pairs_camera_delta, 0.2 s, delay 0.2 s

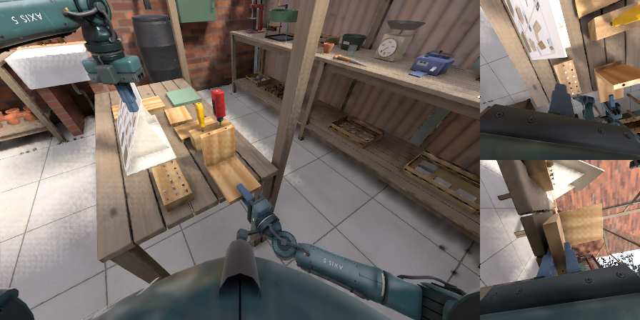R 2 99 572, -54 -59 60, 0 -71 -71, 18. L -298 -148 481, 0 72 69, 100 0 0, 0. Base. Head 0 44. Camera 501, 0 -72 -70

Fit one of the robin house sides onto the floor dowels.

R: position x=-1 y=+8 z=+8 rotation rx=-0.1 ry=+0.0 rz=+0.0 grip=-18 | L: position x=+0 y=+0 z=+0 grip=+1
